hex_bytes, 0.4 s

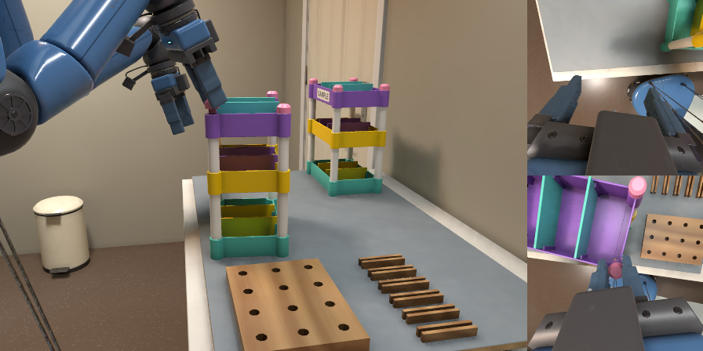R -83 90 738, 37 91 20, 47 0 -88, 22. L -198 197 1075, 29 96 -2, -6 0 -100, 94. Base. Camera 394, 0 29 96, 100 0 0

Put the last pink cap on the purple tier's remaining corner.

7DA7FE853800800800FFF800800800800800800000800800800
